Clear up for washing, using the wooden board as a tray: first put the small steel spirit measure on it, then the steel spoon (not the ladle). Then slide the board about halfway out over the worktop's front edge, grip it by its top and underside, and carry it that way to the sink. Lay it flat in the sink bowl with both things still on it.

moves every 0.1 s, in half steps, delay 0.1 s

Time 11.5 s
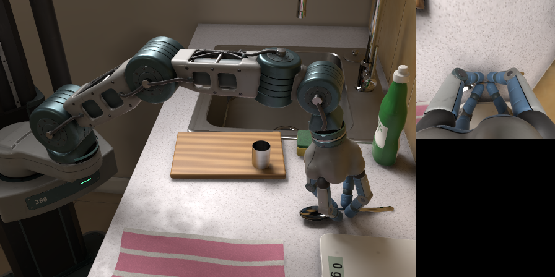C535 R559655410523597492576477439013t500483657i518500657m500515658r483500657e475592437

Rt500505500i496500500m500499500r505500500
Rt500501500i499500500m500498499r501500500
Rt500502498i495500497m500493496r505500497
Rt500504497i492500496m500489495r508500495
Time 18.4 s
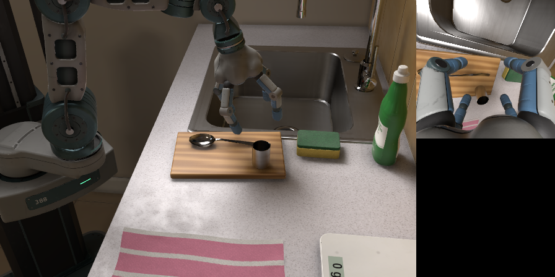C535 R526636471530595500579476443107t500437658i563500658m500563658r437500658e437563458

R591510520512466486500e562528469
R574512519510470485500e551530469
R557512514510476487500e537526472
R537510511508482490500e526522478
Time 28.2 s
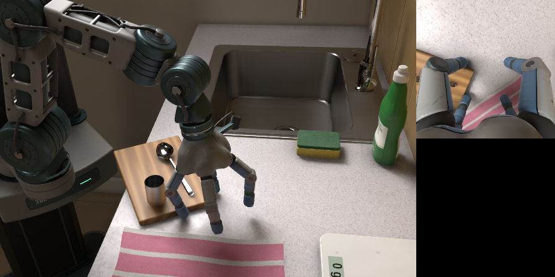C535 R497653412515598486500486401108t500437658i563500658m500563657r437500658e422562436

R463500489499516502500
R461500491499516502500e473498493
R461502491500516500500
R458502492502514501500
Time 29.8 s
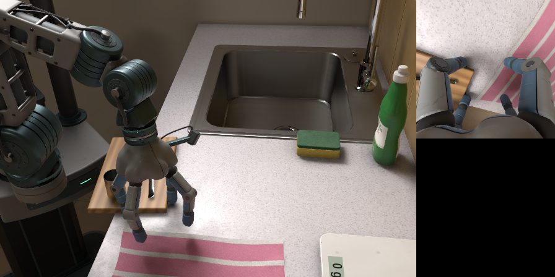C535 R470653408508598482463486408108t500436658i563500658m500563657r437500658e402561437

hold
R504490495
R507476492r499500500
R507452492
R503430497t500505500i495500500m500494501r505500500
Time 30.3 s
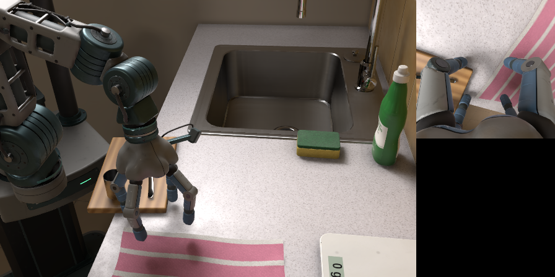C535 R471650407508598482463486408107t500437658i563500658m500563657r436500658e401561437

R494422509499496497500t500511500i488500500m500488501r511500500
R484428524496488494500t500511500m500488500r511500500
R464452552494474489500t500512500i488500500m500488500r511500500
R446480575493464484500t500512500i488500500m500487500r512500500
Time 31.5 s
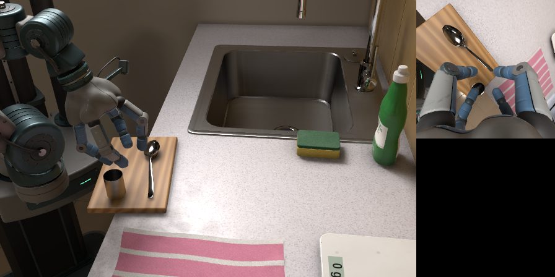C535 R453633433539592493506490401051t500464657i536500657m500535657r464500657e370580402

R481500527504486495500t500505498i493500498m500493498r507500498e473500481
R476500531509484495500t500498500i502500501m500504501r497500501e468510483
R473500534511482494500e457518483
R472500536512480492500e423516520
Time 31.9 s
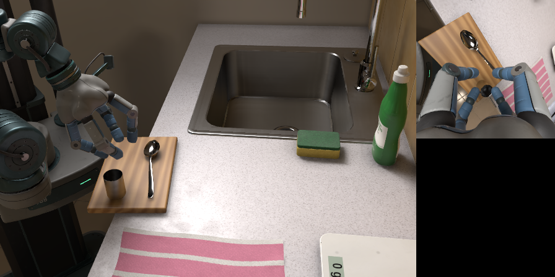C535 R448633440544590501516493402047t500466656i533500656m500532656r467500656e363580398

R472498536512478492500t500499501i502500501m500502501e386510585
R470498537513478494500e381502639
R468500541515478495500e414494653
R470500548517476496500
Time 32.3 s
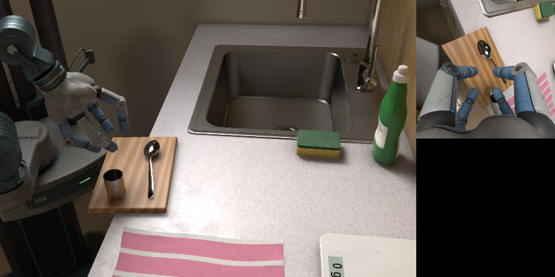C535 R442633447547587514530499405052t500464658i535500657m500536657r464500657e341579421

R470498548517474496500
R472504543524480495500e493446614
R467514538535488493500e508430609
R465520533543496489500e530426592
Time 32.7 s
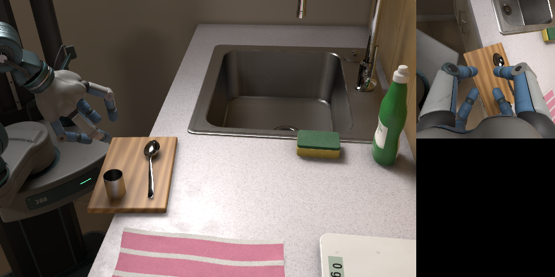C535 R436634457546582533544510411052t500465658i535500657m500536657r464500657e337571444

R475524520548506487500e552434558
R482530508550516488500e567454516
R485532500550520488500e567478478
R484532498550520488500e562504443
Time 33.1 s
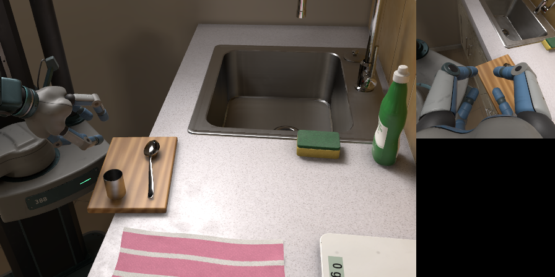C535 R430639461556563555540537416052t500465658i535500657m500536657r464500657e349561449

R486532497551518491500e554528416
R488530497547516491500e539546408
R490524498537510494500e523546423
R491516501525506497500e512540449
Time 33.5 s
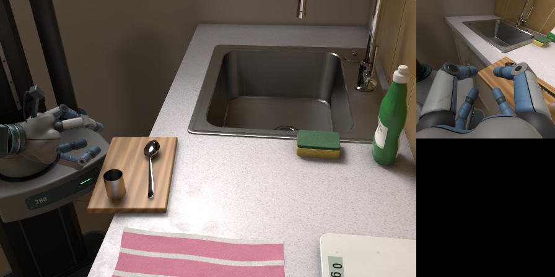C535 R428645461567536565534562429052t500465658i535500657m500536657r464500657e357569432

R496508498513502499500
hold
R500502500499500502500
hold
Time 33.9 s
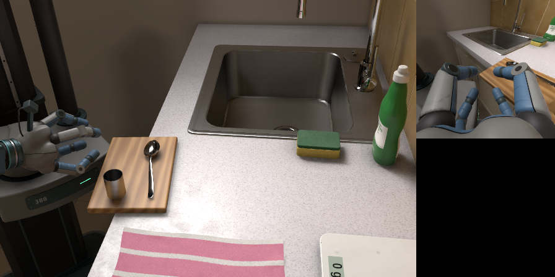C535 R427646461569530566534568435052t500465658i535500657m500536657r464500657e358571429

hold
R500502500
R500512500e500514500
R500528500e500530500
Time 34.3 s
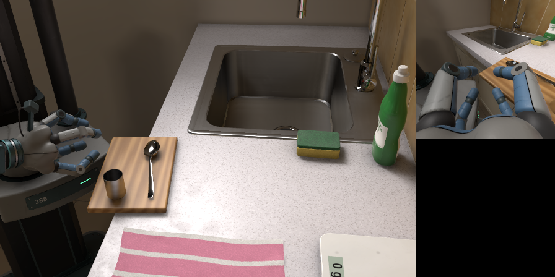C535 R427647461568531566533568434052t500465658i535500657m500536657r464500657e358572428

R500542500e500542500
R500544500e501546498
R500540500e498544504
R500528500e498530504
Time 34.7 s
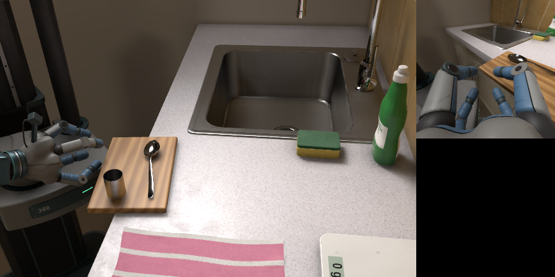C535 R427656461568531566533568434052t500465658i535500657m500536657r464500657e358582429

hold
hold
R514502503503498499500e514510493
R527502507504496495500e524518488
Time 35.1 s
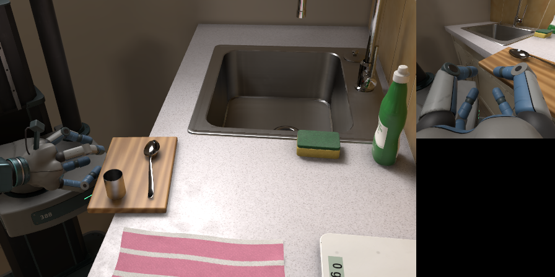C535 R427658461568530566534568434052t500465658i535500657m500536657r464500657e359584428

R539502511506496491500e535528482
R546502514507494492500e547528476
R545504516507494492500e549528475
R540504514507496494500t500505500i495500500m500495500r504500500
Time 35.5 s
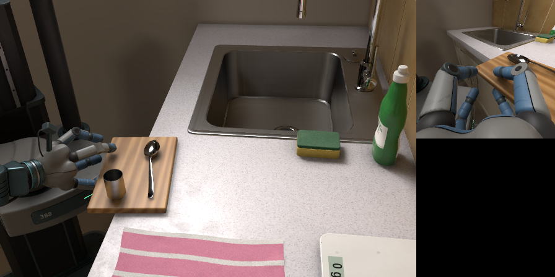C535 R436658464566524571540569439052t500465658i535500657m500536657r464500657e368589424

R530500512
R520500510501500498500t500505500i495500500m500495500
R510500506i497500500m500497500r504500500
Rt500503499i497500499m500497499
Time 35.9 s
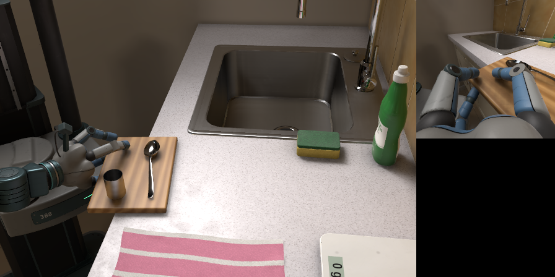C535 R442659467566521572542569442042t500470658i530500657m500531657r468500657e373591422

Rt500506498i491500497m500491497r508500498
Rt500510496i485500494m500485494r513500495
Rt500515493i477500489m500476489r523500489
Rt500520490i471500483m500471483r529500483
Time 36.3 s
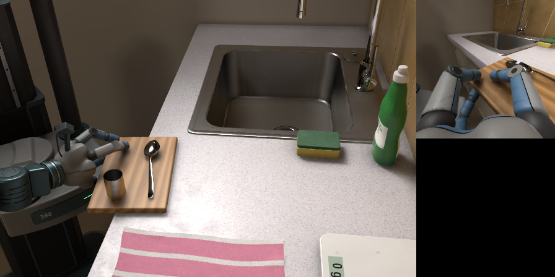C535 R442659467566520572542569442025t500478655i521500654m500522655r478500654e373591422

Rt500512495i480500490m500479489r518500491
Rt500510496i481500490m500480489
Rt500512494i478500487m500477486r520500488
Rt500514493i475500485m500474484r524500486
Rt500515492i474500484m500473483
Rr525500485
R500498500i473500483m500472482
R500492500
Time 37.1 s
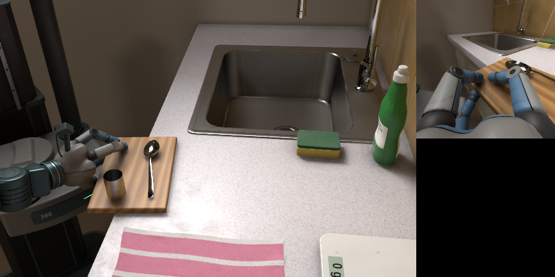C535 R442658467566520572542569442021t500480654i520500654m500520654r480500654e373591422

R500482500
R506470500
R518460503499498497500
R537454509498496495500i475501484r524501485
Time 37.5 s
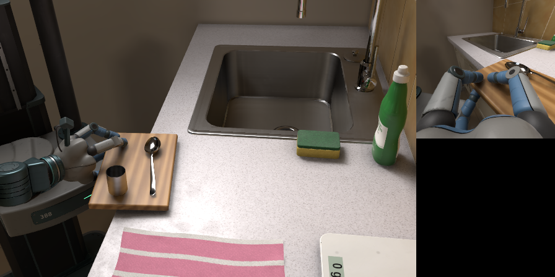C535 R444653467566520573542570442021t500480654i518500654m500521655r480500654e372588425

R557452514497496492500
R567454525497496492500
R574460536499496493500
R573472553499498493500
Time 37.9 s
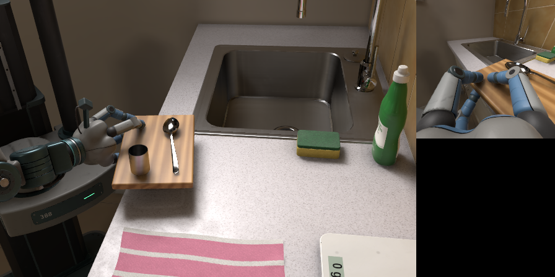C535 R458644473564518575547568444021t500480654i518500654m500521655r480500654e379585428

R572486568e548490520
R566494576e547490523
R565498578i475501484r524501485e549492524
R565498578i475501484r524501485e554492522
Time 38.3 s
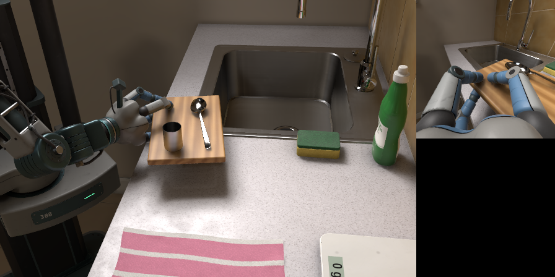C535 R473642489563517575548568444021t500480654i518500654m500521655r480500654e390583432

R568498577i475501484r524501485e556492523
R564498576i475501484r524501485e553494524
R559498572i475501484r524502485e545498527
R551498560i475502484r524502486e535500525
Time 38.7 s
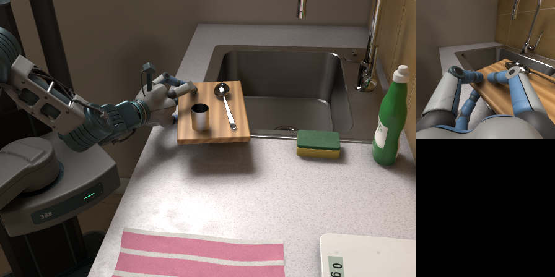C535 R488642507563517576548568445021t500480654i518500654m500521655r480500654e403583437

R540498546i475502484r523502486e531498519
R527498530i475502484m500471481r523502486e518498514
R517498516i475502484r523502486e510498508
R509498506i475502484r523502486
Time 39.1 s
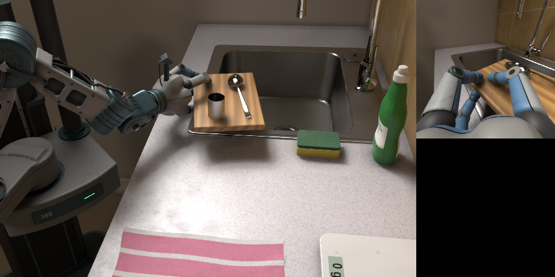C535 R493642513564517575548568444021t500480654i518500654m500521655r480500654e408583440

R504498500497502497500i475502485r523502486
Ri475502485r523502486
R498500499495502496500i476502485r523502486
Ri476502484r523502486
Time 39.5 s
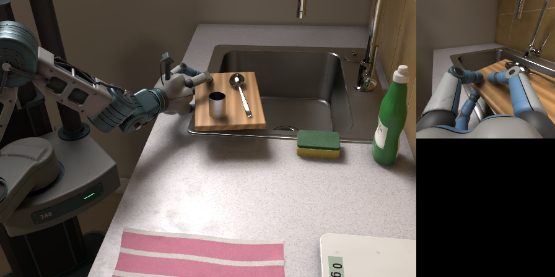C535 R493642514565517575548567443021t500480654i518500654m500521655r480500654e408583441

Ri475502484r523502486
Ri475502484r523502486
R502498501i476502484r523502486
R508498501496498498500i476502484m501471480r523503486
R516500502i476503484r523503486
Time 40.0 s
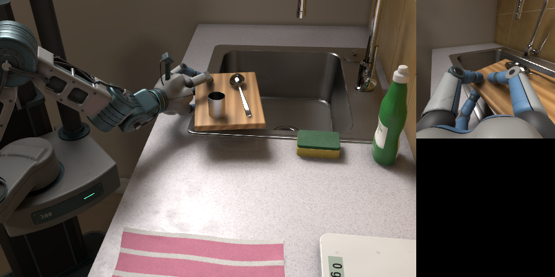C535 R495642514564517575548567443021t500480654i518500654m500521655r480500654e409583441

R524500503497498497500i476503484r523503486e531502498
R532502506497496497500i476503484r523503486e542502498
R541502510496496498500t500514493i476503484m501470480r523503486e547504502
R546502514498496499500i476503485r523503486e554506505
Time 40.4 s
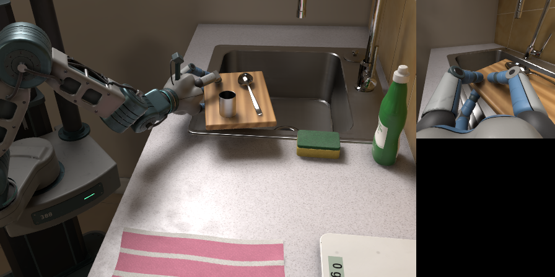C535 R501643515562517576550566444021t500480654i518500654m500521655r480500654e417584440

R552504521498496499500i476503485r523503487e561508510
R560506529496496498500i476503485r523503487e571510516
R563504536497494497500i476503485r523503487e572508520
R564504543497494497500i476503485r523503487
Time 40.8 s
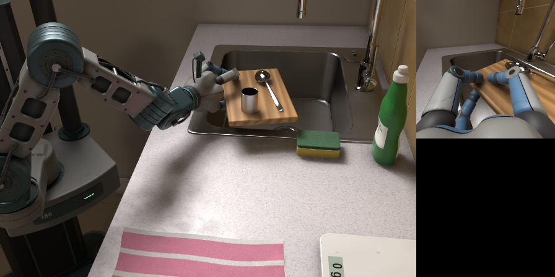C535 R514644522559517579552567446021t500480654i518500654m500521655r480500654e433586444

R562504549499494497500i476503484r523503486e576512535
R561506557498494499500i476503484r523503486e583508545
R560508565496494498500i476503484r523503486e576506552
R553506571497494497500i476503484r523503486e568514556
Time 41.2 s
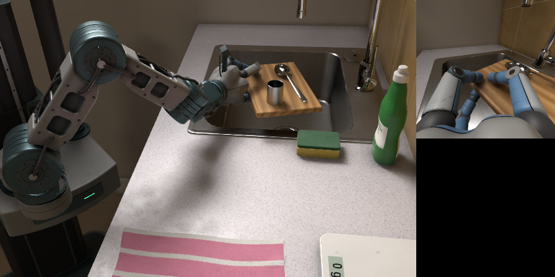C535 R528646534554518582554567449021t500480654i518500654m500521655r480500654e450588453

R546504573497494497500i476503484m500470479r523503486e560512559
R541506575497496497500i476503484r523503486e552512562
R532506576499496497500i476503484r523503486e545510564
R525504573499496497500i476503484r523504486e542512562
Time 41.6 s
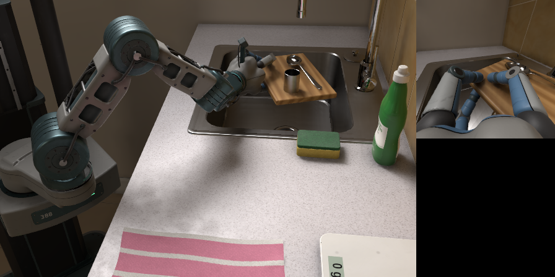C535 R537648550551517585557567452021t500480654i518500654m500521655r480500654e462591466

R520504567497496497500i476503484r523504486e532508558
R515504560497496497500i476503484r523504486e526508554
R509502551i476504485r523504487e518506546
R506502543497498497500i476504485r523504487e513506538
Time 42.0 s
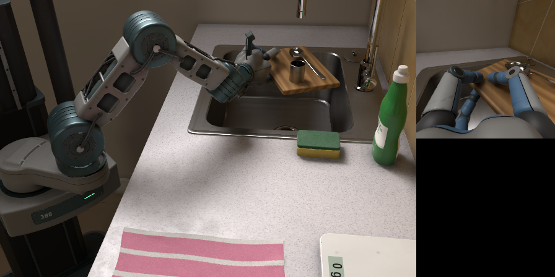C535 R540649564548517586559567454021t500480654i518500654m500521655r480500654e468593477

R502500531i476504485r523504487e510504530
R501500520t500513493i476504484r523504486
R500498511499500497500i476504484r523504486
Ri476504484m500469478r523504486
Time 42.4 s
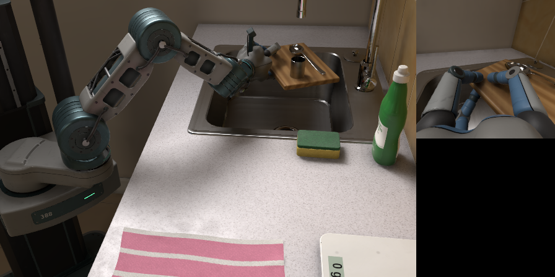C535 R541650569547517587559567455021t500480654i518500654m500521654r480500654e469594482

Ri476504485r523504487
Rt500513494i476504485r523504487
R498496499i476504485r523504487
Ri476504484r523504486
